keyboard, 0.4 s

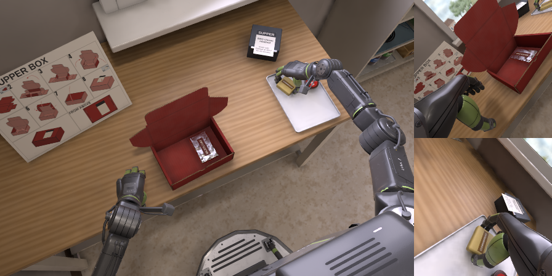R 314 1084 666, 0 100 0, -74 0 68, 61, tips 15 8 125, 24 84 126, 6 84 125, -10 40 63, -21 39 56. L -188 967 226, -2 100 6, 12 6 -99, 73, tips 15 -3 124, 21 -90 125, 4 -91 125, -12 -91 122, -27 -91 109. Base. Camera 1885, 1 92 38, 100 -1 0

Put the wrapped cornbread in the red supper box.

R> r7 x15 ring 0 0 -3 little 0 0 -2 L> x1
